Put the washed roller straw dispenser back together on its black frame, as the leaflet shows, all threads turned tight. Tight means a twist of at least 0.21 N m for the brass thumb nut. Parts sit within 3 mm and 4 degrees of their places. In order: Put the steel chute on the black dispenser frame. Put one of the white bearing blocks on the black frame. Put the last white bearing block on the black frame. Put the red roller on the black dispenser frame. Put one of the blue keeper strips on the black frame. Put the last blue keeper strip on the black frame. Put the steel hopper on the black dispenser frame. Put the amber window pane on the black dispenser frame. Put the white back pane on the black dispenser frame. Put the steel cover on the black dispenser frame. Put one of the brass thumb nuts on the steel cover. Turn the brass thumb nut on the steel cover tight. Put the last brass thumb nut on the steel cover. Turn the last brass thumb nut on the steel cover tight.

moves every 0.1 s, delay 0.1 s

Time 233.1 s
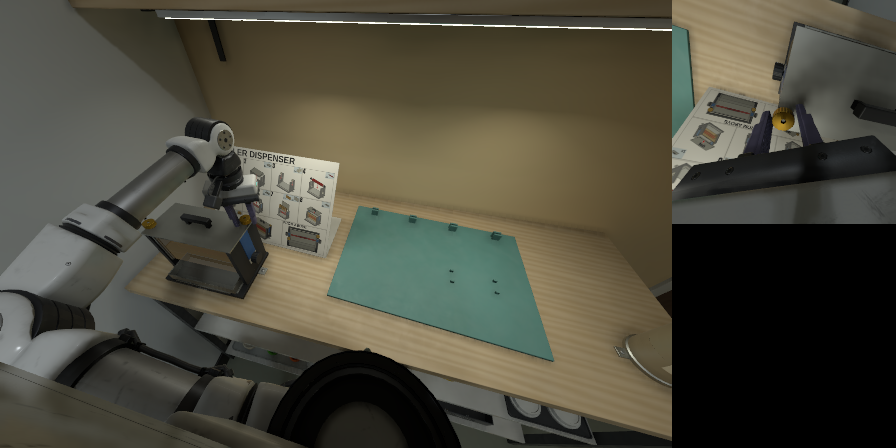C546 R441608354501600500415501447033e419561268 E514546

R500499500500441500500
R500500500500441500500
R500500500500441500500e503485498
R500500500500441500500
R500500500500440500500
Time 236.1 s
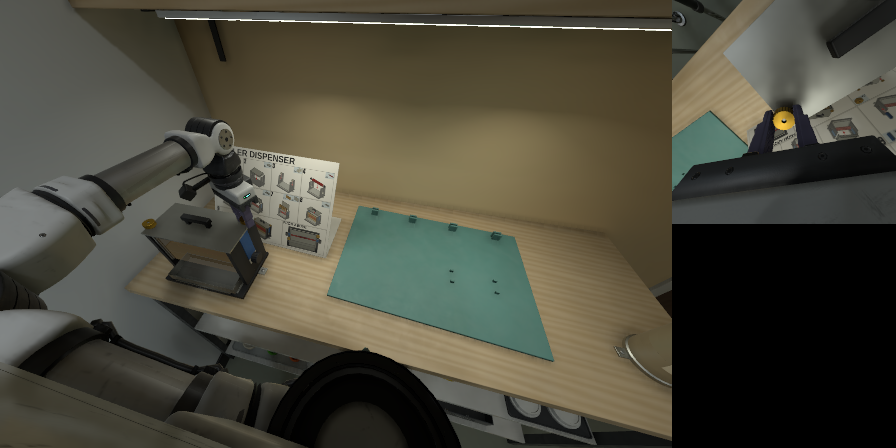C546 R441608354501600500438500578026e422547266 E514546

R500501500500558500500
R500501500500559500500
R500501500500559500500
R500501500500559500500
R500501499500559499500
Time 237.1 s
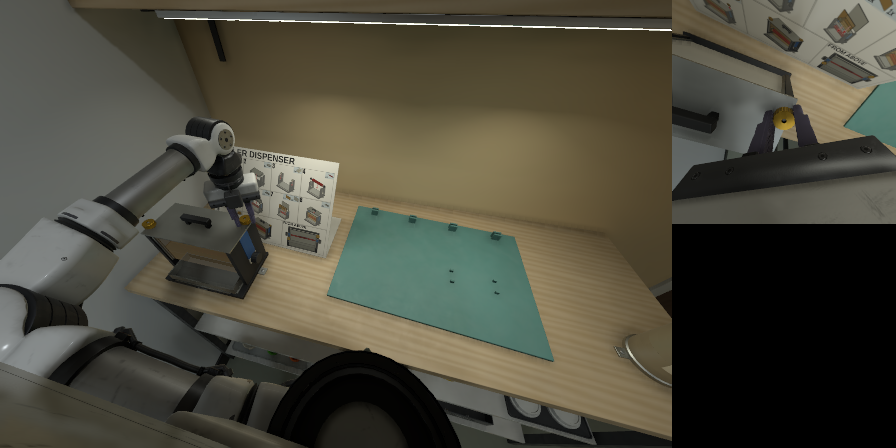C546 R441608354500600500600500501026e419561268 E514546

R499501499500559499500
R499501499500559499500
R499501499500559499500e500499499
R499501499500559499500e500495497
R499501499500559499500
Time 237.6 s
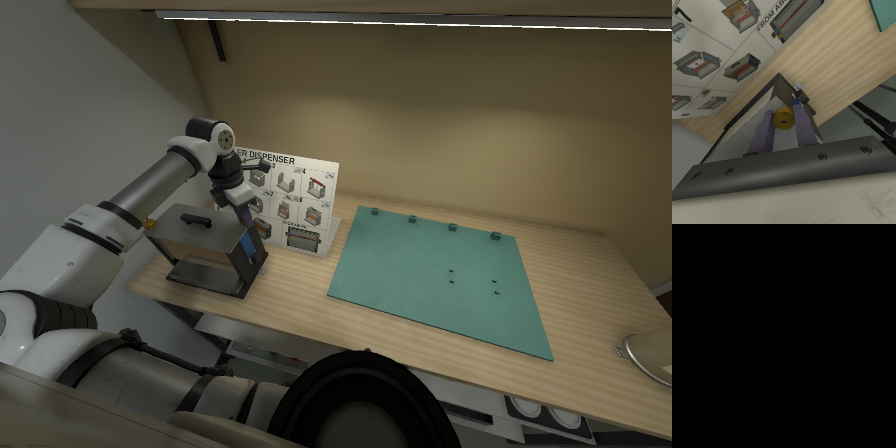C546 R441608354500600501546500411026e418563268 E514546

R499501499500559499500
R499501499500559500500e500501500
R499501499500559500500e501493499
R499501499500559500500
R499502499500559500500
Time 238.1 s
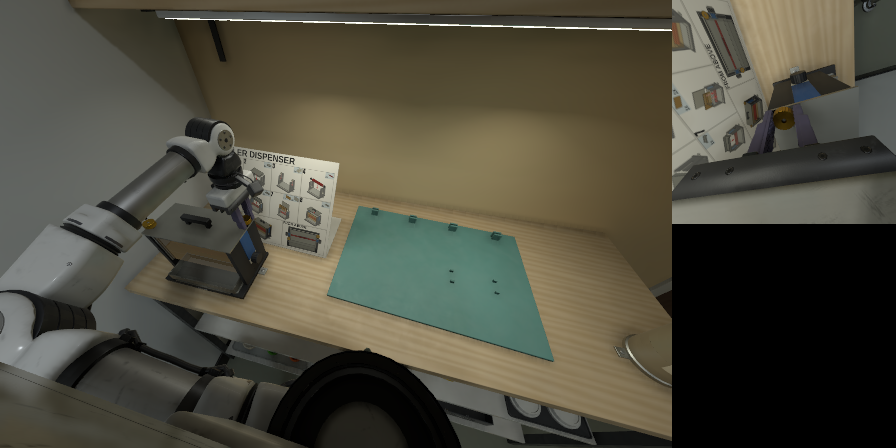C546 R441608354501600500450501414026e418564268 E514546

R499502499500560500500
R499502499500560500500
R499502499500559500500
R499502499500550499500
R499502499500527499500
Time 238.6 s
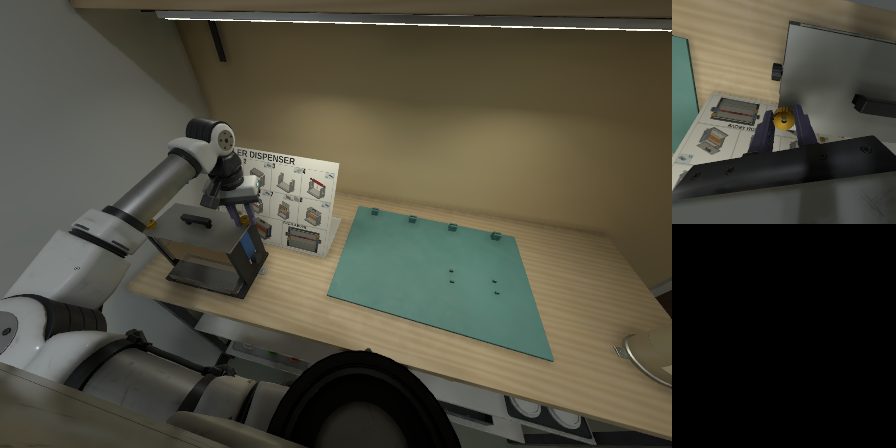C546 R441608354500600500400500502026e418568269 E514546

hold
hold
R500500500500500500500
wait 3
R500500500500500500510
R500500500500500500507
hold
hold
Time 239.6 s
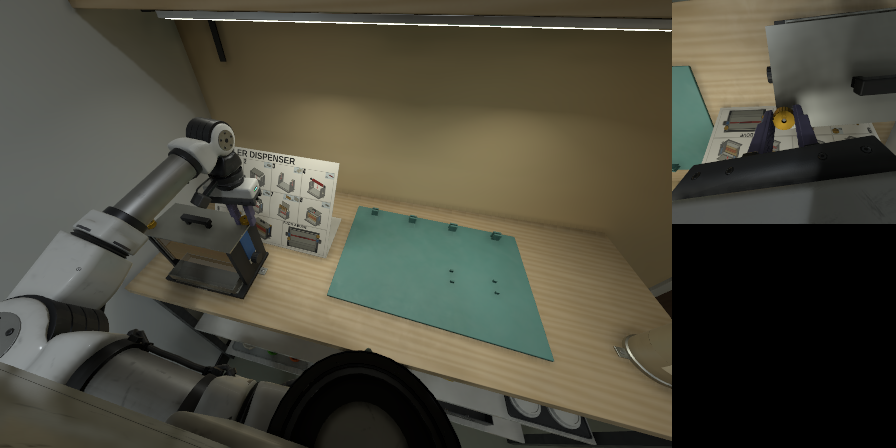C546 R441608354500600500400500510032e418568269 E514546

hold
hold
hold
R500501500500484500500
R499501500500460500500e501482494
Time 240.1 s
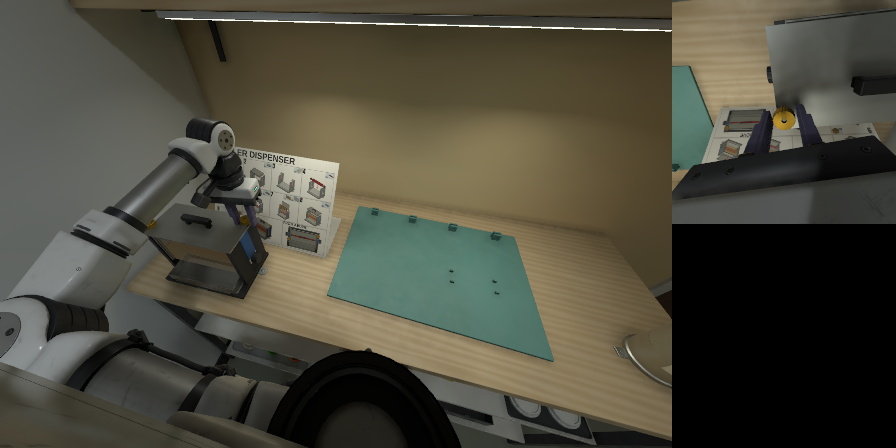C546 R441609354500600500400500500033e418568269 E514546

R499501500500445500500e502476493
R499501499500441500500
R500501500500441500500
R500500500500441500500
R500500500500441500500
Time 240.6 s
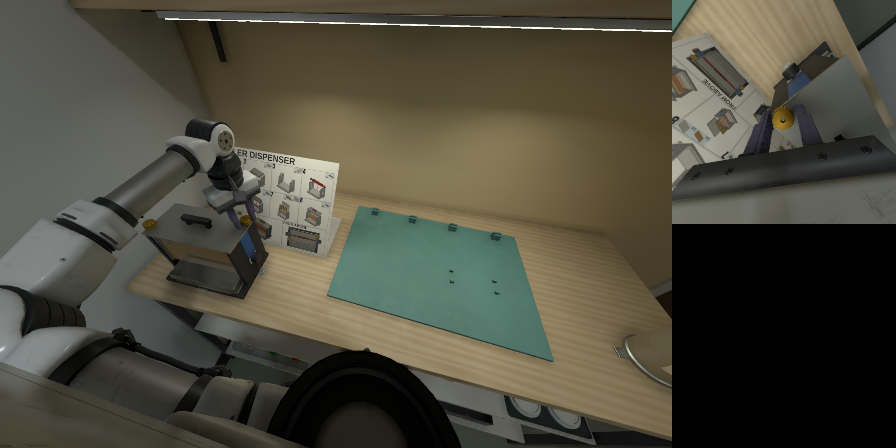C546 R441609354500600500452500412033e419559267 E514546

R500500500500441500500
R500500500500440499500
R500500500500440500500e502493499
R500500500500441500500
R500500500500441500500
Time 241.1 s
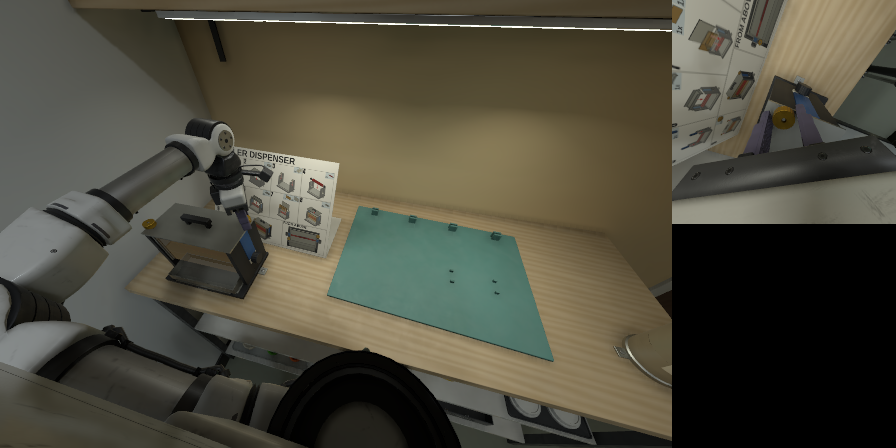C546 R441609354500600500566500425033e420553266 E514546

R499500500500441500500
R500500500500441500500
R500500500500441500500e502493499
R500500500500441500500e498506500
R500500500500441500500
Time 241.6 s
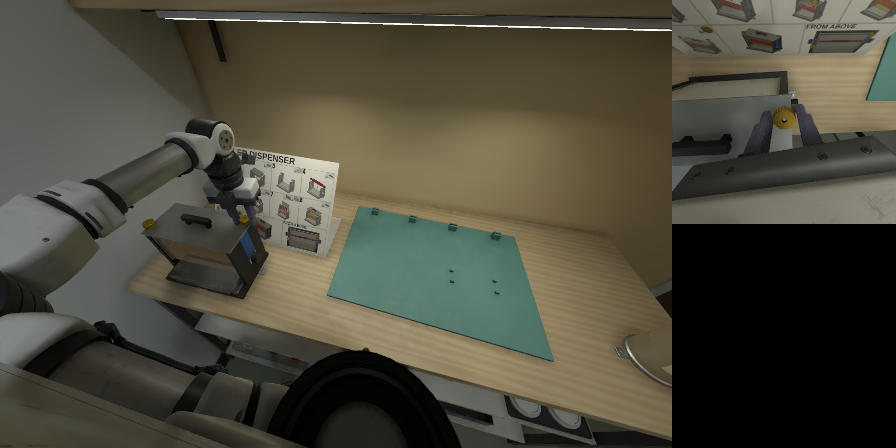C546 R440609354500600500599500516033e422549266 E514546

R500500500500441500500e500500500
R500500500500441500500e499502500
R500501500500441500500
R500500500500440500500e499503501
R501500500499440500500
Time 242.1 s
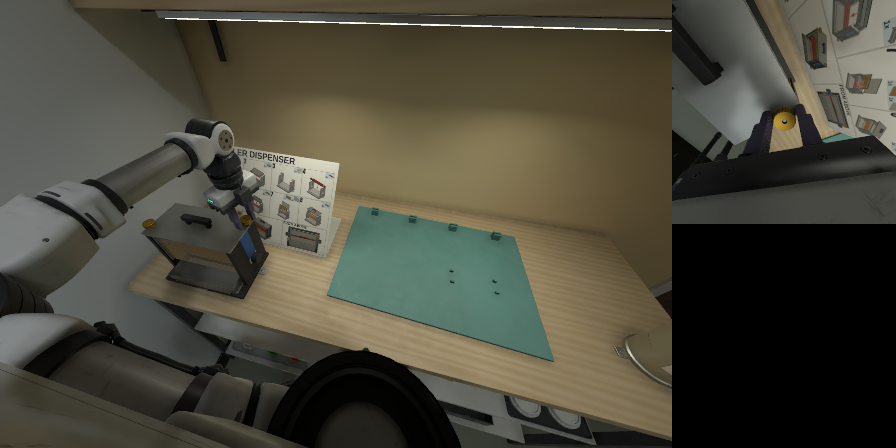C546 R440609354501600500518500598033e422549266 E514546

R500501500499441500500e500500500
R500500500500441500500e499503500
R500500500500441500500
R499500500500441500467
R499500500500456500500
